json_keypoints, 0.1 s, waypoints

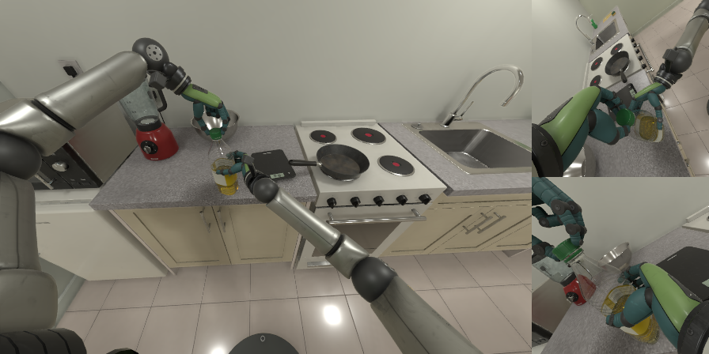R 591 279 142, 11 95 -28, 99 -8 10, 67, tips 14 2 125, 21 84 126, 4 84 125, -13 82 122, -27 83 109. L 588 291 275, 1 -1 -100, -47 88 -1, 27, tips 15 -26 124, 24 -69 126, 6 -66 125, -10 -41 57, -22 -41 52. Camera 131 19 547, 71 17 -68, 23 -97 0
{"right": {"points": [578.2, 164.3, 175.6, 548.4, 282.4, 137.5, 634.3, 275.2, 146.6], "thumb": [13.7, 2.4, 124.5], "index": [20.9, 84.5, 125.6], "middle": [4.1, 83.7, 125.3], "ring": [-12.6, 81.5, 121.8], "little": [-27.3, 83.4, 109.2]}, "left": {"points": [587.0, 291.5, 394.8, 576.6, 311.2, 274.6, 598.7, 270.2, 275.0], "thumb": [14.9, -26.2, 124.3], "index": [24.3, -69.4, 125.5], "middle": [6.0, -66.2, 124.9], "ring": [-9.5, -40.6, 56.9], "little": [-21.6, -41.0, 51.5]}}

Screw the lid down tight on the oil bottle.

{"right": {"points": [579.7, 163.8, 176.3, 556.5, 281.0, 138.7, 628.0, 275.3, 145.9], "thumb": [16.7, 21.7, 124.8], "index": [21.3, 74.9, 125.1], "middle": [4.1, 80.2, 124.9], "ring": [-13.1, 79.2, 122.3], "little": [-27.3, 83.1, 109.2]}, "left": {"points": [586.9, 290.6, 395.3, 583.2, 305.8, 275.2, 591.7, 275.2, 275.3], "thumb": [19.0, -63.7, 108.3], "index": [21.1, -47.3, 118.4], "middle": [5.6, -49.5, 117.7], "ring": [-10.5, -41.6, 56.1], "little": [-21.6, -41.9, 50.7]}}
